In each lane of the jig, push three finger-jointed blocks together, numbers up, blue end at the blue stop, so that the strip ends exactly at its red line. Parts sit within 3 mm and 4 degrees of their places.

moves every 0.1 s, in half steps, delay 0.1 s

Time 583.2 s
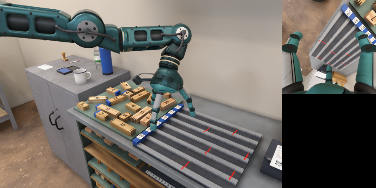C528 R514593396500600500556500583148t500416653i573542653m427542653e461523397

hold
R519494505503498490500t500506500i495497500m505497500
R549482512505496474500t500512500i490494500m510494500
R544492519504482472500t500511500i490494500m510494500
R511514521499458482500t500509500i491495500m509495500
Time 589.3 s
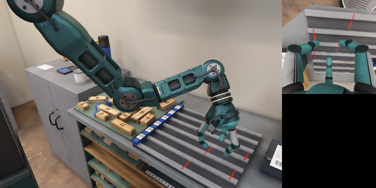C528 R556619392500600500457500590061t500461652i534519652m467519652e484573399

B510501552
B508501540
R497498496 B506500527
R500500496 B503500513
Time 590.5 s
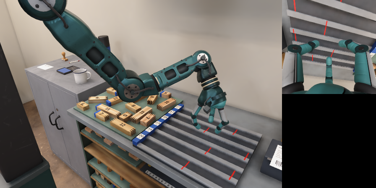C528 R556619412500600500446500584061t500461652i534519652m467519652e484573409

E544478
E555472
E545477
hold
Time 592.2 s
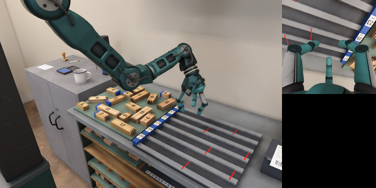C528 R544621451501600499441501581061t500461652i534519652m467519652e480570428

R429504619501494501500
R423504617501494501500
R413506610501494501500
R409504606501494501500
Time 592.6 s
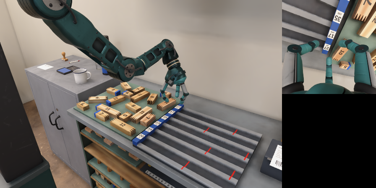C528 R528621476500600500437500578061t500461652i534519652m467519652e474567440

R401504600500494500500
R398504594500494500500
R392506586501494501500
R390506579501494501500
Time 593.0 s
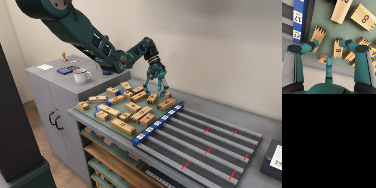C528 R507623496500600499434501575061t500461652i534519652m467519652e465563451

R396508567501494501500
R408512554
R430520539501496501500
R452524524
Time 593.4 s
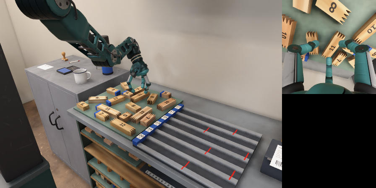C528 R488625507500600500432500573061t500461652i534519652m467519652e456559458

R476516511
hold
hold
hold
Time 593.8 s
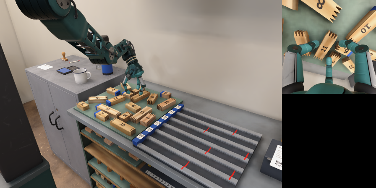C528 R485627509500600500431500573061t500461652i534519652m467519652e455558459

hold
R499516501
R499530501
R499534501499500499500
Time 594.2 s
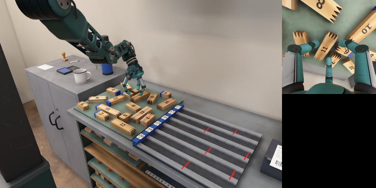C528 R485630509500600500431500573061t500461652i534519652m467519652e455557460

R500530500
R500522500500500500500
R500514500
R500506500
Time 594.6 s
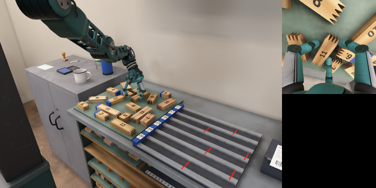C528 R485635509500600500431500573061t500461652i534519652m467519652e456553463

hold
hold
Rt500505500i496497500m504497500
Rt500511500i491495500m509495500
Rt500503500i499499500m501499500
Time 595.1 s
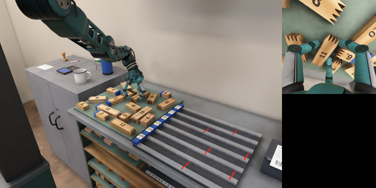C528 R485636509500600500431500573057t500463652i532519652m468518652e456553463

R500500500t500503499i495497499m505497499
Rt500505498i492495497m508495497
Rt500508497i489494496m511494496
R502484504i491495497m508495497
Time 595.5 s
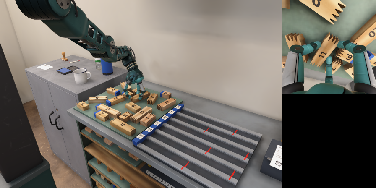C528 R485636509500600500431500573046t500467652i527516652m474515651e456553463

R503456508504500498500t500510498i492495498m505497499
R515430522517512496500i493495498m503498500
R536418538534532493500i493495498m503498500
R557424547545552492500t500510497i493494497m503497499
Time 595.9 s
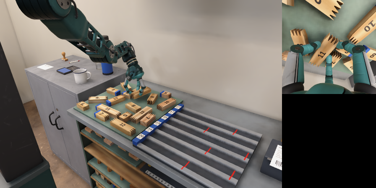C528 R487626513502600508436496576044t500467653i526515651m477513651e456559458

R570442542549566496500i493494498m503497499
R574462529548576503500i493493498m503497499
R573474518544578508500i494493498m503497499
R570480504539580514500i494493497m503496499
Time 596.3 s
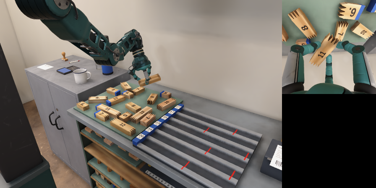C528 R501614521515592537478467592043t500467653i526515652m477513651e464559455

R565484491533582520500i494492497m502496499
R560490479528582523500i494492497m502496499
R557496470524584527500i495492497m502496499
R552502464520584532500i495492497m502496499
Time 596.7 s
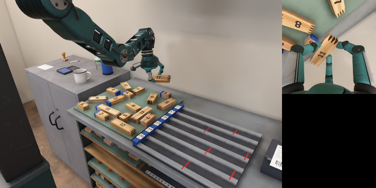C528 R515611519527585544535448578043t500467653i526515652m477513651e472559451

R550504459519582533500i495491497m502496499
R546506455514582535500i495491497m501496499
R540510447510582536500i495491497m501496499
R533514440503582538500i495491497m501496499
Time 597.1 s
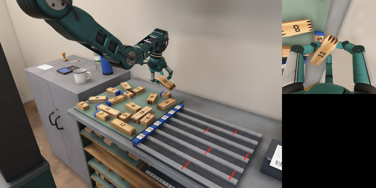C528 R525613510531588537583456535043t500467653i526515651m477513651e480560444

R527518435499582540500i495491497m501496499
R521522432493580540500i495491497m500496499
R516528428488580540500i495491497m500496499
R513530426486580539500i495491498m500495499
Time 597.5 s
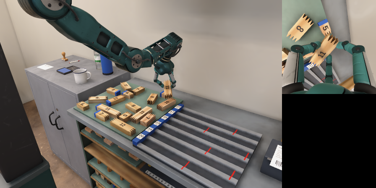C528 R530617496521596519597482481044t500467653i526515651m476514651e486560438

R512530424483580539500i495491497m500495499
R525526428485582532500i495491497m500495499
R552514439491586519500i495491497m500495499
R575508444496588507500i495491498m499495500
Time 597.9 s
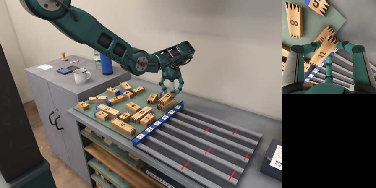C528 R534623481502600501572499431044t500467652i526515651m476514651e491560431

R588502442500590503500i495491498m499495500
R592500435500590500500i495491498m499495500
R594498426500592500500i495491497m499494499
R589500416500590497500i495491497m499494499
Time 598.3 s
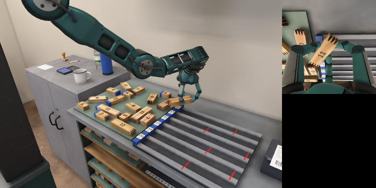C528 R552623468499600500515500401044t500467652i526515652m476514652e496560422

R586500408500590497500i495491497m499494499
R575504406499582499500i495491497m499495499
R564508412500572500500i495491497m499495499
R546518428499556499500i495491497m499495499
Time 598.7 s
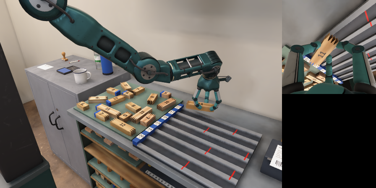C528 R569624449499600500455500411044t500467652i526515652m476514651e499560414

R529530450499538499500i495491497m499495499
R514528472499520499500i495491498m499495500
R505516488i495491498m499495500
Ri495492498m499495500
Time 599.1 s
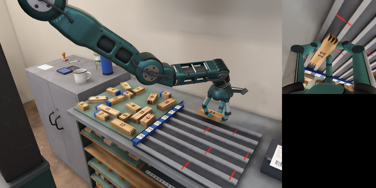C528 R575629440500600500434500425044t500467652i526515652m476514651e500559411

Rt500510496i495491497m500495499
Ri495491497m500495499
R499500501500500500500i495491497m500495500
Ri495491497m499495500
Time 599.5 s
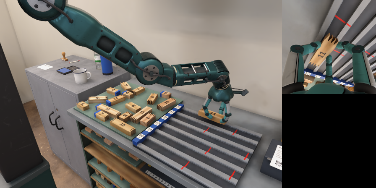C528 R574629440500600500435500424044t500467652i526515652m476514651e500559411

R500508500500494500500i495491497m499495499
R503518497500488500500i495491497m500495499
R504524498500490500500i495491497m499495499
R503522500i495491497m499495499
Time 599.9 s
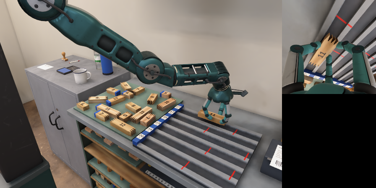C528 R575632440500600500438500421044t500467652i526515652m476514651e502557411

R500520500i495491497m499495499
R500514500i495491497m499495499
Ri495491497m499495500
Ri495491497m500495500
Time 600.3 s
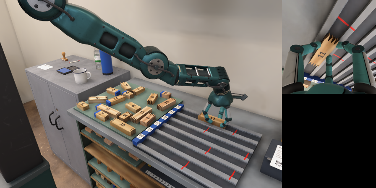C528 R575635440500600500439500421044t500467652i526515652m476514651e504554412

Ri495491497m500495500
Ri495491497m500495499
Rt500508498i496494498m500496500
Rt500503500i499498500m500499500
Rt500499500i501500500m499500500
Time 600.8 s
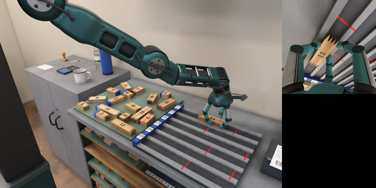C528 R575635440500600500439500421044t500467652i526515652m476514651e504554412

Rt500499500i501501500m499501500
Rt500499500i502501500m498501500
Rt500498500i502501500m497502500
Ri503501500m497502500
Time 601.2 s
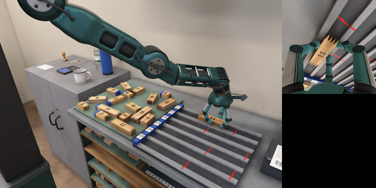C528 R575635440500600500439500421048t500464652i528516652m475515651e504554412

Rt500498499
Rt500500499i503502500m496502501
Rt500501500m496502501
R499496501t500500501m496502501
R497472506500498500500i501501500
